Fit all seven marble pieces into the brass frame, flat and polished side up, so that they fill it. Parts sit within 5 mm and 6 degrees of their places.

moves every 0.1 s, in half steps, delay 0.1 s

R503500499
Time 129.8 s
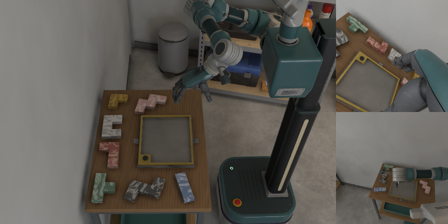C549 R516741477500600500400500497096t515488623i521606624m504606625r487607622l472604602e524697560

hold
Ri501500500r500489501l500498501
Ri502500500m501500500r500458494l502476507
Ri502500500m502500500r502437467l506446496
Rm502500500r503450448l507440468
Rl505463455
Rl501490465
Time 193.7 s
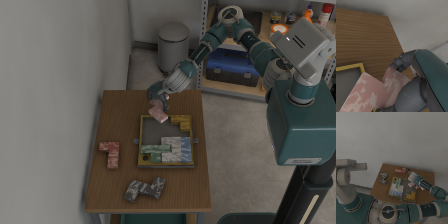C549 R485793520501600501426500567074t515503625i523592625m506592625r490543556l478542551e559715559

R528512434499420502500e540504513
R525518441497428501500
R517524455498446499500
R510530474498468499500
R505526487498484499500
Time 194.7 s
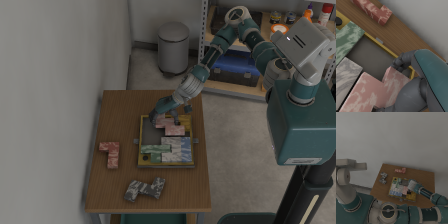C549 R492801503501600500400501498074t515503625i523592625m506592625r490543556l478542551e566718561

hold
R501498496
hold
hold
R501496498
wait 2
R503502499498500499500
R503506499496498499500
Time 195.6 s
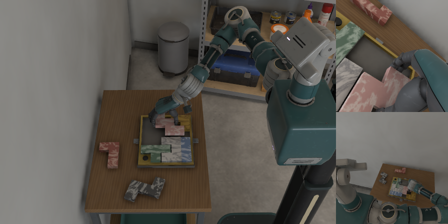C549 R491801502501600500400501498074t515503625i523592625m506592625r490543556l478542551e566718561

R503506499
R501502498498500499500
R501504496
R503506497
hold
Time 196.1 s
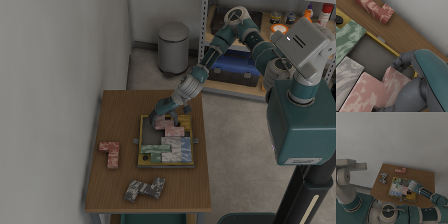C549 R491803502502600498400502497074t515503625i523592625m506592625r490543556l478542551e565718561

hold
hold
R501500496
R501504496
R503508499i500491501
R503510499
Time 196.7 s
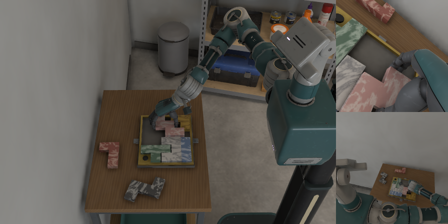C549 R491805502502600498400502497074t515503625i523592625m506592625r490543556l478542551e565718560

R502506501
R502504501500502500500
hold
R503502499t500514500i500493500m499493500
Rt500505500i500498500m500498500
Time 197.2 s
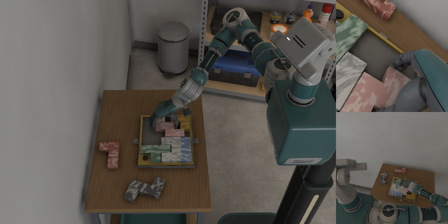C549 R492807503502600497400502498074t515503625i524592626m506592625r490543556l478542551e564719560

Rt500499500i500501500m500501500
Rt500499500i500501500m500501500
Rt500498500i500502500m500502500
Rt500498500i500502500m500502500
Rt500497500i500504500m500504500
Rt500497500i500502500m500504500r500498502l500499501
Rt500497500i500501500r500498506l501498505
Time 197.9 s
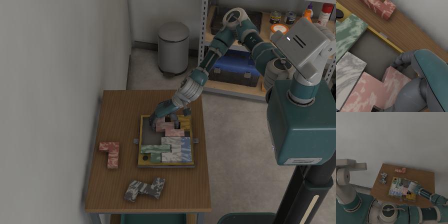C549 R492807503502600497400502498084t515498625i524597626m506596625r490543556l478542551e564719560

Ri500501500r500500505l500499504
Rr500500503l501498504
Rr500500502l501498503
Rr500500502l501499504
Rr500500502l500500503
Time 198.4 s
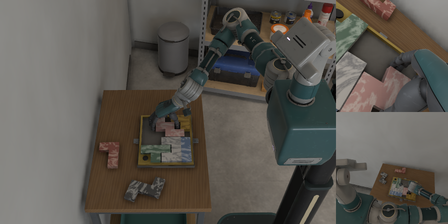C549 R492807503502600497400502498088t515496625i524598626m506598625r490541562l479539557e564719560

Rr500500502
R501498498503500499500r500500502
R499496497505500491500
R498492495506500483500r500499501
R498490495504500478500r500499501
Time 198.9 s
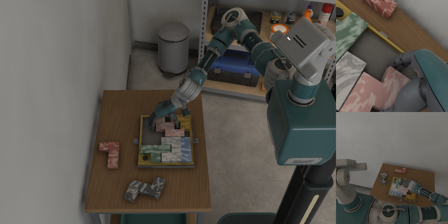C549 R491807503506600500400506498088t515496625i524598626m506598625r490541565l479539559e563719560

R499488497502500479500e475482493
R511492498501498487500
R522496500
R528500500
R529500498
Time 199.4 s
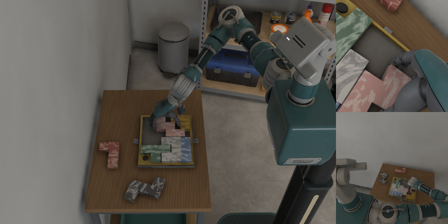C549 R494805503518598501402518498089t515496625i524600625m506600625r490540566l479539559e559716559

R524500499i499498500m500498500
R520500499
R513500499
R509498499i499498500m500498500e512508502
Ri500497501e506508500
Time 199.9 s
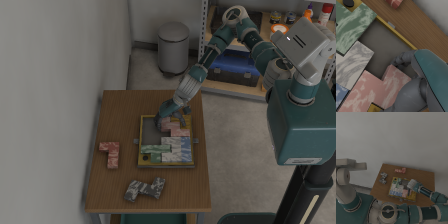C549 R498805503518598501402518498089t515496625i524599625m506599625r490540566l479539559e563717560

Rm500498500
R497498497
R494496498
R496496499
Ri500501500m500501500
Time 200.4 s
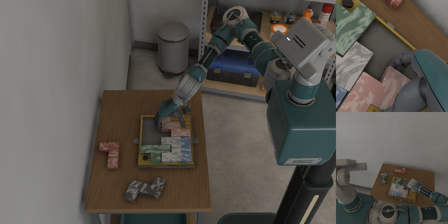C549 R498805503518598501402518498086t515496625i524597626m507597625r490540566l479539559e564717560

hold
hold
R494476493
R482456485499500502500t500502500i500499500m500497500
R451458466500500504500t500508500i500493500m500491500
R419472448500500506500t500511500i500490500m500488501
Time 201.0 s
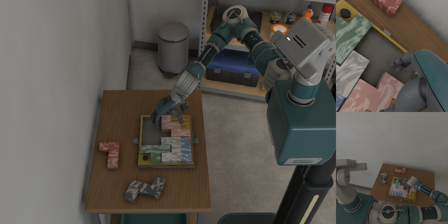C549 R494799501517599501402517498085t515497625i524597626m507596625r490540566l479539559e563716560

R400484438499500508500t500511499i500490499m500488500
R398490437500498511500t500504500i500491500m500495500e408494450
R400494438500498511500t500504500i500496500m500496500e412498445
R400496438499500513500i500499500e420502441
R402502439498500512500t500509500i500498500m500496500r500500499l500500499e423506434
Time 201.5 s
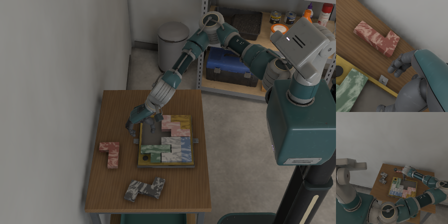C549 R466796485510600501401510497060t515509624i524584626m506583625r490540566l479539559e538715547

R402504439498498510500t499500500i500500499m500499500r500500501l501500500
R410508444500498511500t500506500i500496500m500497499r500500499l500500499
R426514452501500509500t500498500i500499500m500501500r500500501l500500501
R451520471500500506500
R474522484i500501500
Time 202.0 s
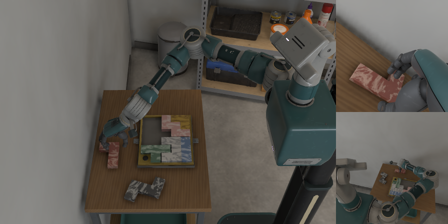C549 R442799470502600500400502496053t515514625i524581625m506581625r490540566l479539559e520718529

R491514495500500504500
hold
hold
hold
R501520498t500503500i500497500m500497500
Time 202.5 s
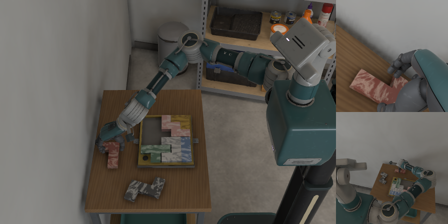C549 R440801469500600500400500496055t515512625i524582625m507582625r490540566l479539560e518721526

R500538500502500501500t500505500i500495500m500495500
R500540500t500505500i500495500m500495500e492518486
R503530499t500505500i500495500m500495500
R503516499t500504500i500495500m500495500
Rt500504500i500495500m500495500
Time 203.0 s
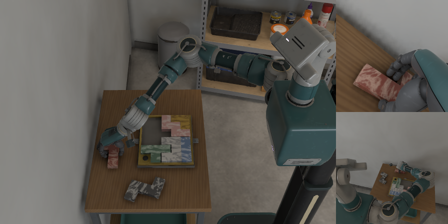C549 R440810469500600501400500496043t515518625i524575625m506575625r490540566l479539560e517724524

Rt500504500i500495500m500495500
R503500497t500500499i500495500m500495500
Rt500501500i500499500m500499500
Rt501510498i499496499m500496498r500500499l500500499
Rt501520496i499493498m500492497r500500497l501500497
Rt502526493i499489497m499489496
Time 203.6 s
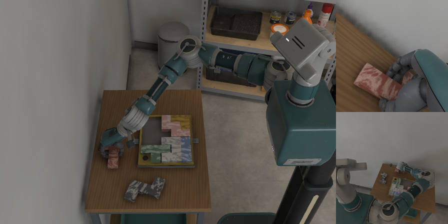C549 R440810469500600501400500496035t515520624i523570625m507570625r490540566l479539559e517725524

Rr500500497l501501497
Ri499488497m499488496r500500497l501500497
R501494498r500500497
R501472498r500500497l500500498
R503446499500498500500
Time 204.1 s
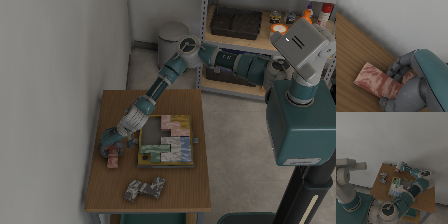C549 R440810469500600501400500496034t515522624i524570625m506570625r491540561l480539555e517725524

R509424504500484500500r500500497l500500498
R516416508500466500500e521448536
R519434512500452500500r499501498l500501498
R523464513500442500500
R524482516500438500500
